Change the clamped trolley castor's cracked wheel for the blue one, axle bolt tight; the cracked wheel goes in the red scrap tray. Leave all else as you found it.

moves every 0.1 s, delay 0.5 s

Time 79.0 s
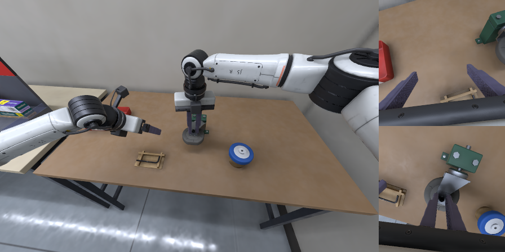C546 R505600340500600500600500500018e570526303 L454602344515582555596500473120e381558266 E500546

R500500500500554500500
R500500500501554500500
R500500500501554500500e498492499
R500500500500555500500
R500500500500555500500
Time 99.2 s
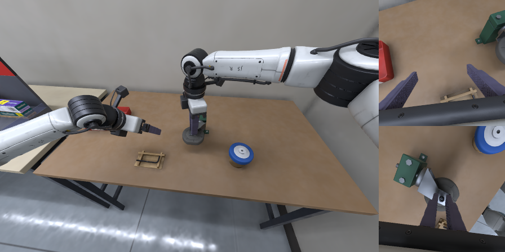C546 R505600340500600500513500401018e570522302 L454602344515582556596500473120e381558266 E500546

R500500500501525500500
R500500500500501500500
R500500500500477500500
R500500500500459500500
R500500500499452500500
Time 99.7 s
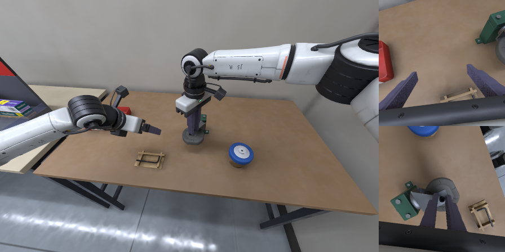C546 R505600340500600500427500432018e569520302 L454602344515582555596500473120e381558266 E500546

R500500500499451500500
R500500500500450500500
R500500500500450500500e501502500
R500500500500451500500
R500500500500451500500
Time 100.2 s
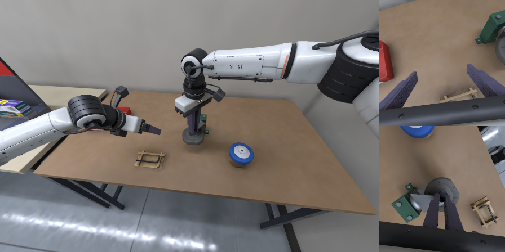C546 R505600340500600500435500424012e569520302 L454602344515582555596500473120e381558266 E500546

R500500500499451500500
R500500500499451500500
R500500500500451500500
R500500500500450500500
R500500500500450500500
